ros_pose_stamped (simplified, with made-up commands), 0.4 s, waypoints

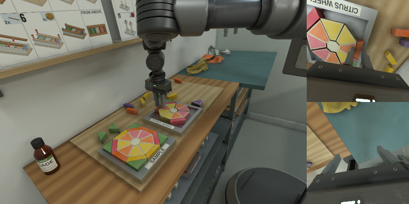R 546 -252 274, 0 0 -100, 0 -100 0, 110. L 495 419 56, 2 -3 -100, 98 21 1, 22. Base. Camera -9 827 420, 71 -52 -47, -63 -77 -10
right_pose: {position: {x: 0.5455, y: -0.2523, z: 0.2741}, orientation: {x: -1.000, y: 0.000, z: 0.000, w: 0.000}}
right_gripper: {position: 0.1100}
left_pose: {position: {x: 0.4953, y: 0.4193, z: 0.0556}, orientation: {x: 0.627, y: 0.779, z: -0.005, w: 0.017}}
left_gripper: {position: 0.0215}
base: {forward: 0.0000, left: 0.0000, turn_left: 0.000}

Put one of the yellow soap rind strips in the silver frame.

right_pose: {position: {x: 0.5456, y: -0.2525, z: 0.2740}, orientation: {x: -1.000, y: 0.000, z: 0.000, w: 0.000}}
left_pose: {position: {x: 0.4946, y: 0.4190, z: 0.0614}, orientation: {x: 0.626, y: 0.779, z: -0.005, w: 0.017}}
